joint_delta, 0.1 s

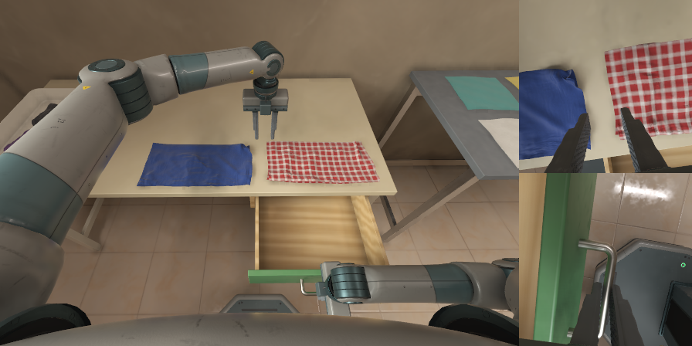R joints 23 47 -91 133 -160 86 -1, 224 -197 699, 4 0 -100, -100 -2 -4, 12. L joints 82 8 -92 71 -97 84 -117, 679 -18 941, 0 0 -100, 0 -100 0, 43. Torso joints 787. Base. Head 0 55. Camera 130 -2 1501, 57 0 -82, 0 -100 0

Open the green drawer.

R491501498508505506509488 L500501500502500500501500 B500500500 E501500
